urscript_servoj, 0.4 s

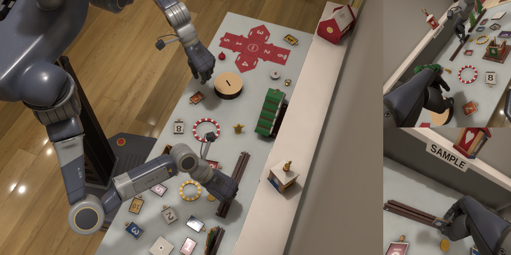R joints 59 51 -97 97 20 -63 71, 532 -205 56, 8 16 -98, 94 -33 2, 8, tips 15 31 124, 15 62 126, 6 44 74, -10 40 66, -22 39 59. L joints 75 61 -98 129 51 -67 17, 374 146 153, 0 0 -100, -80 60 0, 8, tips 15 -30 124, 16 -63 125, 7 -44 75, -10 -41 66, -22 -39 60. Torso joints 594. Base. Camera 566 -665 1208, -14 49 -86, 98 21 -4
servoj([1.0322, 0.8933, -1.6897, 1.6918, 0.3415, -1.1063, 1.2348]) # right
rq_move(235) # right
set_thumb([0.015, 0.031, 0.124]) # right
set_index([0.015, 0.062, 0.126]) # right
set_middle([0.006, 0.044, 0.074]) # right
set_ring([-0.010, 0.040, 0.066]) # right
set_little([-0.022, 0.039, 0.059]) # right
servoj([1.3105, 1.0564, -1.7191, 2.2483, 0.8920, -1.1609, 0.2992]) # left
rq_move(234) # left
set_thumb([0.015, -0.030, 0.124]) # left
set_index([0.016, -0.063, 0.125]) # left
set_middle([0.007, -0.044, 0.075]) # left
set_ring([-0.010, -0.041, 0.066]) # left
set_little([-0.022, -0.039, 0.060]) # left
set_torso([0.594])
set_base([0.000, 0.000, 0.0000])

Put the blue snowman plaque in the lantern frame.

rq_move(255) # right
set_thumb([0.015, 0.036, 0.124]) # right
set_index([0.017, 0.054, 0.126]) # right
set_little([-0.021, 0.039, 0.059]) # right
rq_move(235) # left
set_thumb([0.015, -0.031, 0.124]) # left
